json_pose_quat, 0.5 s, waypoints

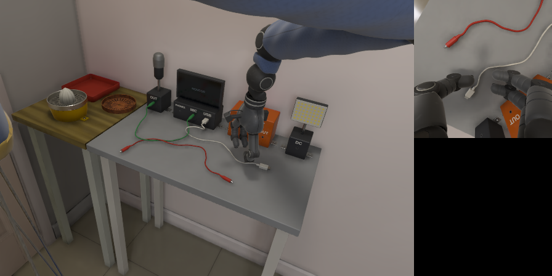R 744 -207 852, 4 7 -100, 56 82 8, 32, tips 0 -28 158, 15 26 160, -15 26 160. Base. Camera 79 -598 1415, 64 52 -57, 67 -74 8
{"arm": {"position": [0.744, -0.207, 0.852], "rotation": [0.007, 0.295, 0.955, 0.038], "gripper": 0.032, "thumb": [0.000, -0.028, 0.158], "index": [0.015, 0.026, 0.160], "middle": [-0.015, 0.026, 0.160]}, "base": [0.000, 0.000, 0.000]}

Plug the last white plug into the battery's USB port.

{"arm": {"position": [0.762, -0.230, 0.848], "rotation": [0.001, 0.507, 0.862, 0.008], "middle": [-0.015, 0.027, 0.160]}}
